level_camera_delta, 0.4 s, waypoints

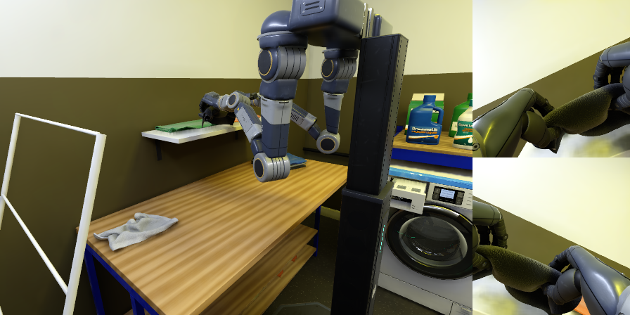R -41 104 1243, -72 63 30, -45 -75 49, 14, tips 15 30 124, 21 59 126, 4 59 125, -12 53 122, -28 54 109. L -124 105 1148, -40 63 67, 54 75 -38, 14, tips 15 -28 125, 21 -57 126, 4 -56 126, -13 -50 122, -27 -51 109. Base. Camera 1354, -1 28 96, 100 3 0

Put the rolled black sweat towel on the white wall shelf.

R501512499500500500497t500502499i500499500m500499500r500501500l500501500 L501512499500500500486t500497499i499501499m500501499r500500500l500500500 B499499500
